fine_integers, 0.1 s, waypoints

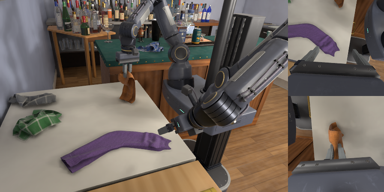R 387 -169 917, 4 1 -100, 99 14 4, 13. L 356 256 888, 7 -67 -74, -99 -10 0, 110. Base. Camera 685 681 1301, -37 -79 -49, -91 40 4
38672,-16862,91677,20452,23531,461,1251,35637,25587,88757,18931,-17086,7324,11000,0,0,0

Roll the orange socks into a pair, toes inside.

38932,-22107,91707,20795,23331,229,640,35656,25653,88765,18932,-17083,7325,11000,-33,15,0
